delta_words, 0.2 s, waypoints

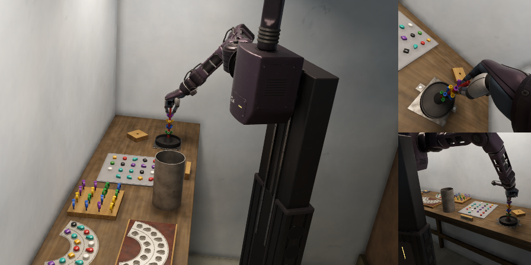R -54 737 1845, -4 100 -1, -100 -4 6, 0, tips 13 32 104, 13 49 106, 5 37 58, -8 34 51, -18 34 46. Base. Camera 1740, 4 41 91, 100 -10 0

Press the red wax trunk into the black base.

R left 1 up 3 away 1t500504499i501494498m500500501r500499501l500500500 B500500500
